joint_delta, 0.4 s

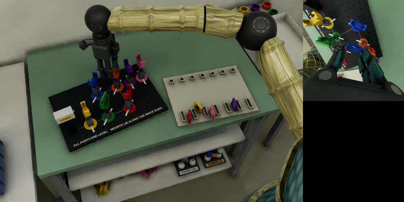R joints 116 7 73 69 120 88 11, 828 131 994, -2 -1 -100, 72 -70 -1, 40. Torso joints 460. Camera 82 354 1849, 51 -27 -81, -49 -87 -1

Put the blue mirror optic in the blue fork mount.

R479427498383501512494496
